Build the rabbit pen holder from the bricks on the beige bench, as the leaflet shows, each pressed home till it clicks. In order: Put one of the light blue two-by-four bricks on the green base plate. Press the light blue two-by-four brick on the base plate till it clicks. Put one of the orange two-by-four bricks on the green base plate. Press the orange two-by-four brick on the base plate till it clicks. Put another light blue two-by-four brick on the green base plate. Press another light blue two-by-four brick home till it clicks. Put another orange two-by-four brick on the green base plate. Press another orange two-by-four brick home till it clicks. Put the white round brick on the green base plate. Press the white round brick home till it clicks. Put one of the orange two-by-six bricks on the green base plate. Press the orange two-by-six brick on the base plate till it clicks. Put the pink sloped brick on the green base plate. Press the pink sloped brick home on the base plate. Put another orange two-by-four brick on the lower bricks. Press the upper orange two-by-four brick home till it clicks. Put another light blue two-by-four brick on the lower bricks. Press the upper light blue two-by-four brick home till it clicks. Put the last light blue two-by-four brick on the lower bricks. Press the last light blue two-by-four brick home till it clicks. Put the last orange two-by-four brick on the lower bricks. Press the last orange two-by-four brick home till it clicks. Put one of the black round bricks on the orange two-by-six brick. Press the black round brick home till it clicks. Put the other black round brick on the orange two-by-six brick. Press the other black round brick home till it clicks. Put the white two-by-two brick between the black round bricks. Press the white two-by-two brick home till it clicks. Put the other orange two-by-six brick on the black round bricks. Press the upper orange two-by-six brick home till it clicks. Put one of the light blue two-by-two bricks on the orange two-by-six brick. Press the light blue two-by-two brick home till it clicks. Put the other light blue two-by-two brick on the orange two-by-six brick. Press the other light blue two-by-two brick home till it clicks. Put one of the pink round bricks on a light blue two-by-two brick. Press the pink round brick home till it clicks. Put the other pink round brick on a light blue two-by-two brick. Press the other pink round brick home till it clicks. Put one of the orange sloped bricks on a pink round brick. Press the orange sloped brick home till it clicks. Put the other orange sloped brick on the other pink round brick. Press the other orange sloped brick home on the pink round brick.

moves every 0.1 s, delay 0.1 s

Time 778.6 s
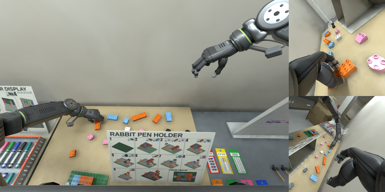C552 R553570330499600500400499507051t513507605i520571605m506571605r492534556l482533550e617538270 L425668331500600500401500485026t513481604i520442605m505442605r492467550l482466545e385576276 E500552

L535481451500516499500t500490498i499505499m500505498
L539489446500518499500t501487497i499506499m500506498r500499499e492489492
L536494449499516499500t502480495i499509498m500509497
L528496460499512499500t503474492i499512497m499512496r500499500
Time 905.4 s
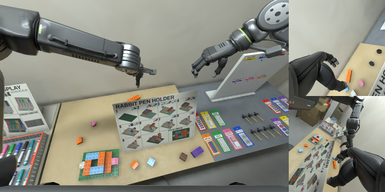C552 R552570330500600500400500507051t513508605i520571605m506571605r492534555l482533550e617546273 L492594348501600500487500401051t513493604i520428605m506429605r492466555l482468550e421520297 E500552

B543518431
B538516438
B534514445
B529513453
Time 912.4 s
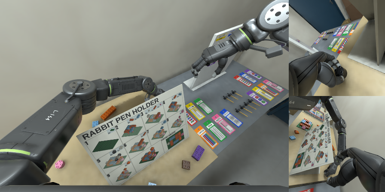C552 R552570330500600500400500507051t513508605i520571605m506571605r492534555l482533550e617546273 L522648353500600500401500487023t513478604i522442605m506442604r492466552l482467548e445576308 E500552

Lt504470487i497517494m500515494r500500498l500500498
L499501499t503475491i499514496m500512496r500500498l500500498
L497493497t502484495i499510497m500508497r500500498
L492478496t501487496i499508498m500506498r500500498l500499498
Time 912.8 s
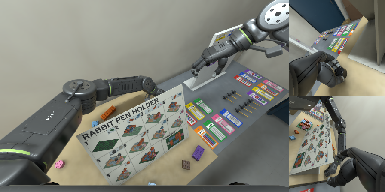C552 R552570330500600500400500507051t513508605i520571605m506571605r492534555l482533550e617546273 L522647353500600500401500487024t513479604i520441605m505443605r492466550l482467545e445576308 E500552

L480467492t501490498i499507499m500505499r499499498e470472506
L464463486t501488497i499508498m500505498
L449467481t502482495i499510497m500508497l500499499
L440472477t502476492i498512496m500510496r500499499
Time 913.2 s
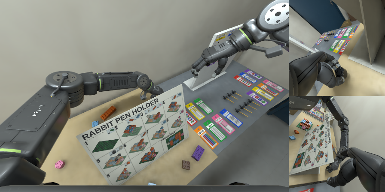C552 R552570330499600500400500507051t513508605i520571605m506571605r492534555l482533550e617546272 L514638350500600501401500487025t513480604i520442605m505443605r491465548l482466543e436568310 E500552

L436477477499496500500t503471489i498515495m500512495e436475485
L436479476499488501500t504468487i498516495m499514494r500499500e439468481
L438481477499477501500i498517495r500499500
L441482477499468500500
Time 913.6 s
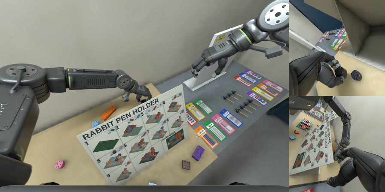C552 R552570330500600500400500507051t513508605i520571605m506571605r492534555l482533550e617546272 L495631344500600502402500479024t512479604i520442605m505443605r492465547l482465543e415559306 E500552

L445483477498463499500t503472489i497515495m500512495
L449484478498460499500t503476492i498513496m501510496
L450484479499459499500t502480494i498511497m501509497
L450483481500459500500t502482495i499510498m500507498
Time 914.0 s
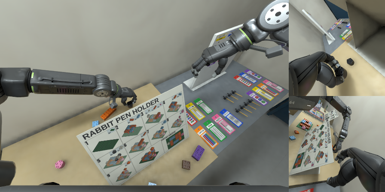C552 R552570330500600500400500507051t513508605i520571605m506571605r492534555l482533550e617546273 L477625337499600500419499442024t513479604i520442605m505443605r492464547l482465543e398549297 E500552

L454485484501463500500t502484496i499509498
L462488487500471500500t501485496m500506498
L473491491500481500500t501486497
Lt502483496m500507498
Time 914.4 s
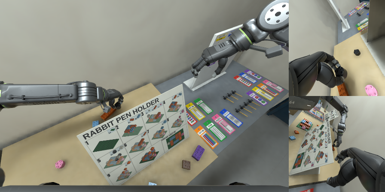C552 R552570330500600500400500507051t513508605i520571605m506571605r492534555l482533550e617546273 L463621332500600500447500415025t512480604i520442605m505443605r492464547l482465543e385552284 E500552

Lt502478494i498512497m500509497
Lt502477493
Lt502479493
Lt502480494
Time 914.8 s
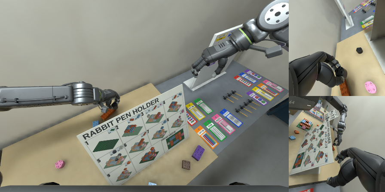C552 R552570330500600500400500507051t513508605i520571605m506571605r492534555l482533550e617546273 L460620331500600500452500412024t512479604i520442605m506443605r492464547l482465543e383552281 E500552

Lt502482495i498511497m500508497
R500495499e499495502 L499495498t502483495e500494502
R500487499e499488502 L500488499i498510497m500507497e500487502
R500478499e499480502 L500478499t502484495e501479501
R499470498e499473502 L500470499t502483495e500473501
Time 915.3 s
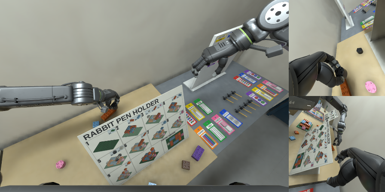C552 R552570330500600500400500507051t513508605i520571605m506571605r492534555l482533550e617547273 L460620331500600500452500412025t512480604i520442605m506443605r492464547l482465543e383553281 E500552

R499466498e499470502 L500466499t503479494i499512497m499508498e500469500
R499465499e499469502 L499465499t503473490i499515495m499511496e500468500
R500467499e499469502 L500467499t503472490m499512496e500469500
R500469499e500469501 L500469499t503473490e500469501
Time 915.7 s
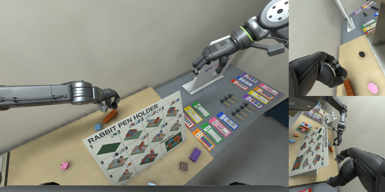C552 R552568330500600500400500507051t513508605i520571605m506571605r492534555l482533550e617547273 L460619331500600500452500412024t513479604i521442605m505443605r492464547l482465543e383553281 E500552

R500472499e500471501 L500472499t503474491i497514496m500511496e501471502
R500478499e500474500 L500478499t503477492i497512496m500509496e502474502
R500486499 L500486499t502480494i498511497m500508497
Lt502483495i499510497m500507497
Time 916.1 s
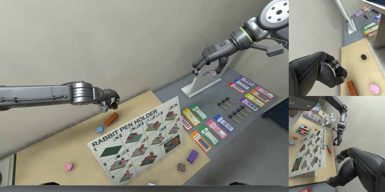C552 R552569330500600500400500507051t513508605i520571605m506571605r492534555l482533550e617547273 L460620331500600500452500413024t513480604i519442605m505443605r492464547l482465543e383553281 E500552

Lt502484496m501506498
hold
hold
L485503489500507500500t502481495m500507498
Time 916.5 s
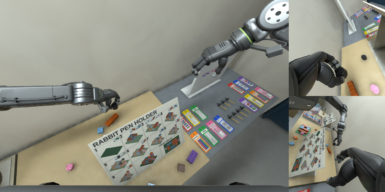C552 R552570330500600500400500507051t513508605i520571605m506571605r492534555l482533550e617546273 L460620331500600500452500412025t513480604i520442605m506443605r492464547l482465543e383552281 E500552

L469506478500515500500t502478493i498511497m500508497
R499499498 L455510467500524500500t502477493i498512497m499509497
L449512459500530500500
L448514454500535499500i498513496
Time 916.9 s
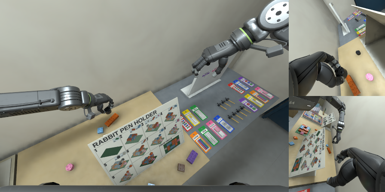C552 R552569330500600500400500507051t513508605i520571605m506571605r492534555l482533550e617546273 L450622324499600499437499422024t513480604i520442605m505443605r492464547l482465543e377551272 E500552

L450516451500538499500
L455517447500540499500t502478493
L461517443500541499500i499512497
L469517439500542499500
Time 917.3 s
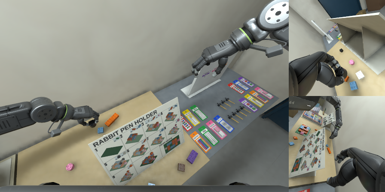C552 R552569330500600500400500507051t513508605i520571605m506571605r492534555l482533550e617546273 L434628308498600500411499455024t513480604i519442605m505443605r492464547l482465543e370553250 E500552

L476519435500543499500t502479494
L486519432499544499500t502480494e498501476
L496520430499545499500t502481494m501508497e499498487
L506520430498545500500i498511497
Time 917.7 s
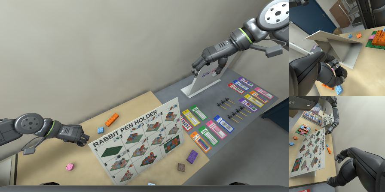C552 R552570330500600500400500507051t513508605i520571605m506571605r492534555l482533550e617546273 L426634288500600501400500502024t513480604i520442605m505443605r492464547l482465543e368556236 E500552

L515519431498544500500t502482495m500507497
L524518433499543500500
L531517435499542500500
L537517438499541500500t502481495e505517543
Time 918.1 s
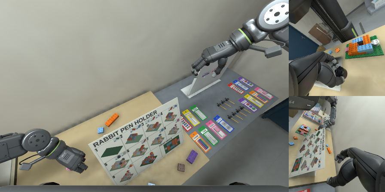C552 R552570330500600500400500507051t513508605i520571605m506571605r492534555l482533550e617546273 L431641266500600501413499549025t513480604i520442605m505443605r492464547l482465543e368555236 E500552

L542518442499539500500t502480494i498512497e511529557
L544520446499536500500m500508498e519541564
L543523453500532500500e526552561
L533524465500524499500t502479493m500508497e527548546
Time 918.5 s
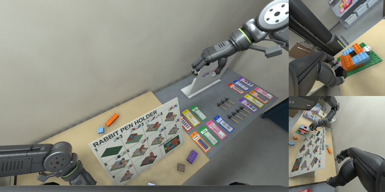C552 R552570330500600500400500507051t513508605i520571605m506571605r492534555l482533550e617546273 L444648248499600500441499581025t513480604i519442605m505443605r492464547l482465543e371563253 E500552

L521523478500515499500t502480494
L510518489
L504511495t501481495
L501506498
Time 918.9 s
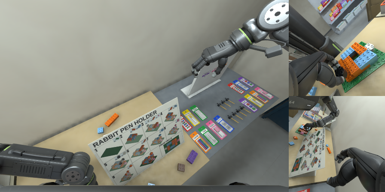C552 R552570330500600500400500507051t513508605i520571605m506571605r492534555l482533550e617546273 L451655240500600500456499590025t513480604i519442605m505443605r492464547l482465543e378576265 E500552

hold
Lt502482495i499511497m500507498
Li499510497
Lm500506498
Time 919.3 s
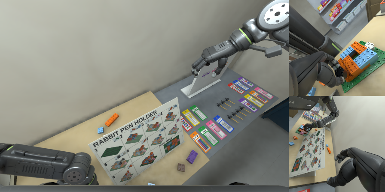C552 R552570330500600500400500507051t513508605i520571605m506571605r492534555l482533550e617546273 L451656240500600500457500590025t512480604i519442605m505443605r492464547l482465543e379577265 E500552

hold
Lm500507498
Lt502480494i499511497m500508497
L501500499
hold
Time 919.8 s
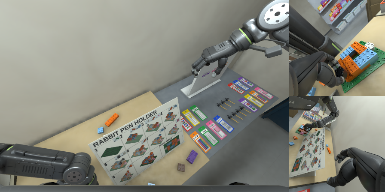C552 R552570330500600500400500507051t513508605i520571605m506571605r492534555l482533550e617546273 L451656240500600500456500590025t512480604i520442605m505443605r492464547l482465543e379577265 E500552

hold
hold
L500500498500501500500
L501500496499502501500
L501504496
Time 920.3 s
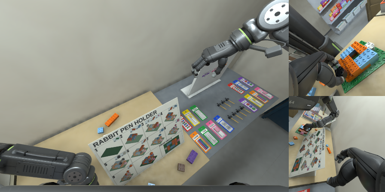C552 R552570330500600500400500507051t513508605i520571605m506571605r492534555l482533550e617546273 L451656240500600500457500590025t512480604i520442605m505443605r492464547l482465543e379577266 E500552

L501509497
L501513498
L500514499
L498511499
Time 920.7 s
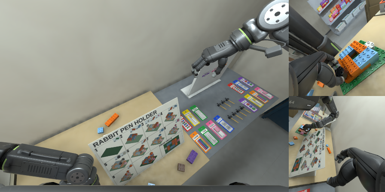C552 R552570330500600500400500507051t513508605i520571605m506571605r492534555l482533550e617546273 L452659239499600499458500591025t512480604i520442605m505443605r492464547l482465543e380579267 E500552

L497508498
hold
L498503498
L499504499
